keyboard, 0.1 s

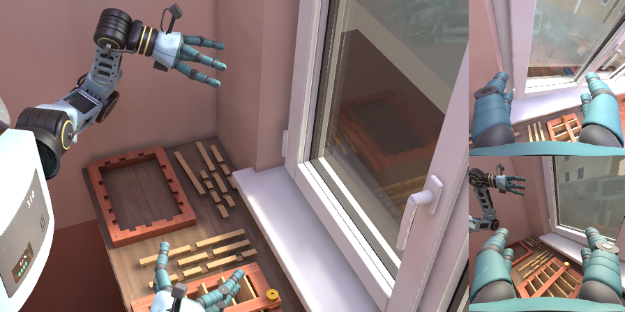R -47 857 656, 31 7 95, 94 13 -32, 112, tips 19 -66 131, 19 66 131, -19 66 131, -19 -66 131. L -27 759 1115, 95 32 -5, 4 -25 -97, 112, tips 19 66 131, 19 -66 131, -19 -66 131, -19 66 131. Base. Camera 2076, 1 67 74, 100 -1 0

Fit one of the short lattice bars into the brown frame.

L> d2 f1 s3 k1
